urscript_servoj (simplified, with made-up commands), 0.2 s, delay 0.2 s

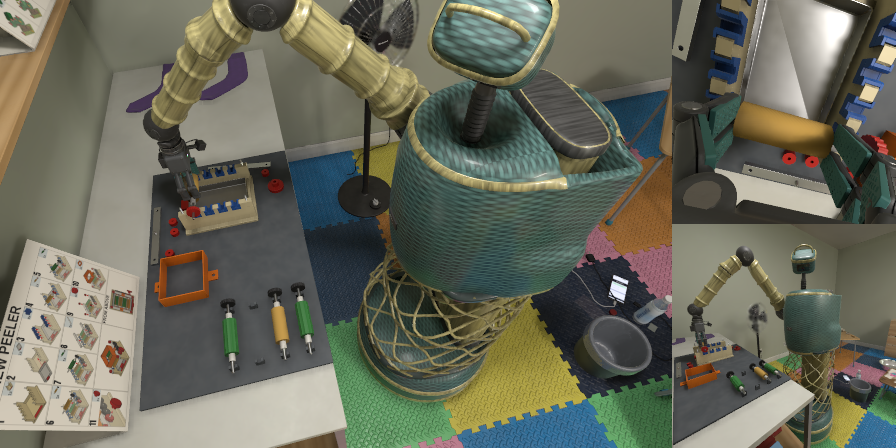R joints 141 -6 -16 103 23 -42 152, 743 -319 133, 0 0 -100, -3 100 0, 92. Torso joints 554. Base. Camera 434 568 1012, -9 -58 -81, -98 20 -4
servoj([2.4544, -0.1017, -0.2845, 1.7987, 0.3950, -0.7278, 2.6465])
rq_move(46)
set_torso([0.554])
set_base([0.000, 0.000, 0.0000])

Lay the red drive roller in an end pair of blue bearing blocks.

servoj([2.4410, -0.0984, -0.2815, 1.8010, 0.4001, -0.7111, 2.6421])
rq_move(71)
set_base([0.000, 0.000, -0.0004])
